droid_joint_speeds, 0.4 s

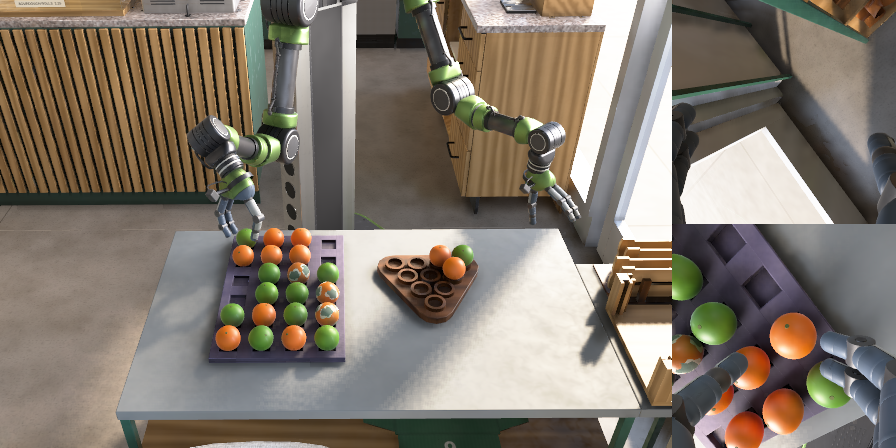R joints 63 12 114 49 -100 115, 383 -593 859, 23 -12 -97, -93 -32 -18, 55, tips 0 -37 145, 12 36 147, -12 35 146. L joints 0 25 72 0 -102 0, 687 221 704, 57 0 -82, -82 0 -57, 126, tips 0 75 145, 12 -74 147, -12 -74 147. Torso joints 510. Camera 1500 -1181 1781, -64 50 -59, 62 79 -1

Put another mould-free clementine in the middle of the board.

[0.01, 0.00, -0.01, 0.00, 0.01, 0.01, 0.56, 0.000, 0.000, 0.000, 0.000, 0.000, 0.000, 0.000, 0.000, 0.000, 0.00, 0.00, 0.00, 0.00, 0.00, 0.00, 0.00, 0.000, 0.000, 0.000, 0.000, 0.000, 0.000, 0.000, 0.000, 0.000, 0.000]
